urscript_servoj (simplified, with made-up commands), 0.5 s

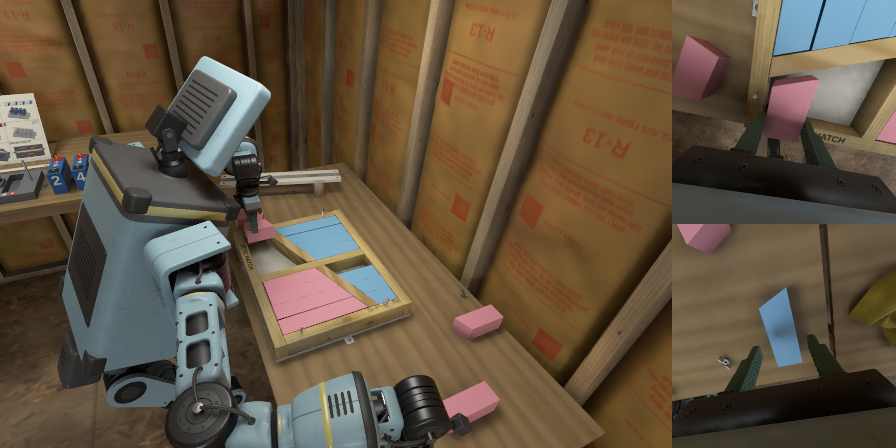R joints 116 117 -84 88 90 -95 166, 190 -738 100, 0 0 -100, -26 -96 0, 63. L joints 118 21 -81 128 96 -96 -87, 323 45 114, 0 -1 -100, -25 -97 1, 48. Torso joints 402. Base. Camera -98 -868 843, 52 61 -59, 78 -63 4
right: servoj([2.0217, 2.0465, -1.4626, 1.5292, 1.5793, -1.6608, 2.8912])
right: rq_move(110)
left: servoj([2.0554, 0.3752, -1.4161, 2.2395, 1.6770, -1.6832, -1.5242])
left: rq_move(143)
set_torso([0.402])
set_base([0.000, 0.000, 0.0000])

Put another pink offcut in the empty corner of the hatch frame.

right: servoj([2.0192, 2.0529, -1.5300, 1.5479, 1.5808, -1.5892, 2.9007])
left: servoj([2.0413, 0.3707, -1.4359, 2.2360, 1.6534, -1.6805, -1.5255])
left: rq_move(148)
set_base([0.000, 0.000, -0.0001])
